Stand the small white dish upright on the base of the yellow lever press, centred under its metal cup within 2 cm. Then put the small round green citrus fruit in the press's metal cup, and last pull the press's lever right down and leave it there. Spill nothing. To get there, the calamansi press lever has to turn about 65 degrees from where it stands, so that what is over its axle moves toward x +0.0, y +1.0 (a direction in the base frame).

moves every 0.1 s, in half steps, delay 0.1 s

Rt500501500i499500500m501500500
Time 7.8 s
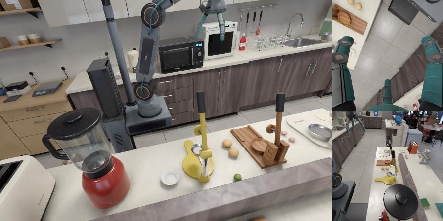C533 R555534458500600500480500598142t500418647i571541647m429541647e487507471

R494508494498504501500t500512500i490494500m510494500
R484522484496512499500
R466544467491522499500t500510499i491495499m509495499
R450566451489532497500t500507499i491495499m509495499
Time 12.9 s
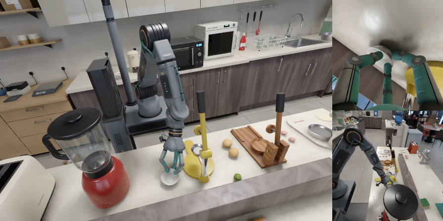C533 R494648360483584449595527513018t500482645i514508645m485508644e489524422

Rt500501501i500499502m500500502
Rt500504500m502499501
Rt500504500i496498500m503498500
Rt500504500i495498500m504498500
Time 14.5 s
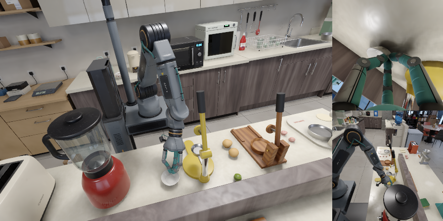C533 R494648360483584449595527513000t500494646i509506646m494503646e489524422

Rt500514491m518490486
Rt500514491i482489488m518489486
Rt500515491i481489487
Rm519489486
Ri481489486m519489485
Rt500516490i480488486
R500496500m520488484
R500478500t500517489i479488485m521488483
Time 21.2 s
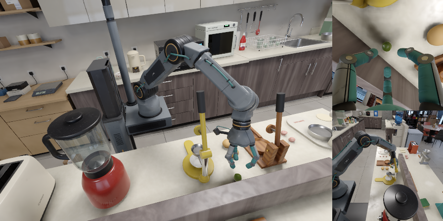C533 R560634354498596473589514543047t500469647i528516647m472516647e512538422

R498546486
R499548485
R498546488
R498538488t500501500i499500500
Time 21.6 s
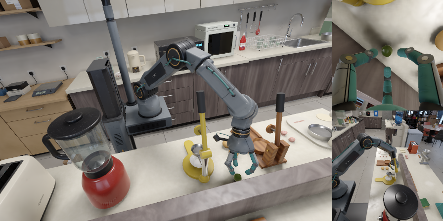C533 R560643352498596473589514543047t500469647i528516647m472516647e514543418

R497532491t500505499i495497499m505498499
R499526492t500503500i497498500m503499500
R499518496t500504499i495497499m505498499
Rt500499500i500500501m500500501
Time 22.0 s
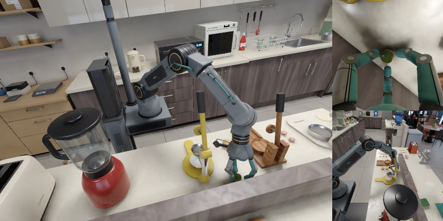C533 R560648350498596473589514543041t500472647i525514646m475514646e515545416

Rt500499500i501501500
Rt500505500i496498500m504498500
R500498500t500511500i489494500m511494500
Rt500512500m511494500
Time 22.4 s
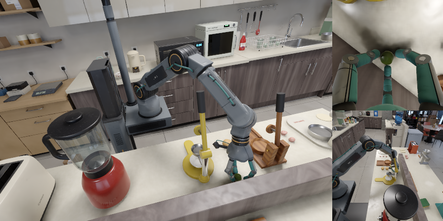C533 R560649350498596473589514543030t500477646i520512647m480512647e515546416

Rt500502500i497498499m503498499
Rt500504498i494496496m506496496
Rt500508495i489494493m511493493
Rt500509495i488494494m512493494
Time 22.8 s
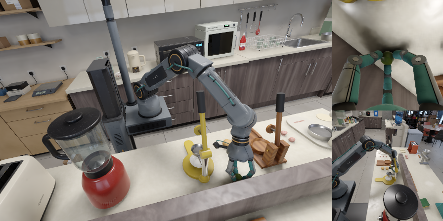C533 R560649350498596473589514543025t500480647i518510646m482510646e516546416

Ri489494495
hold
Ri490494495
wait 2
R499476503
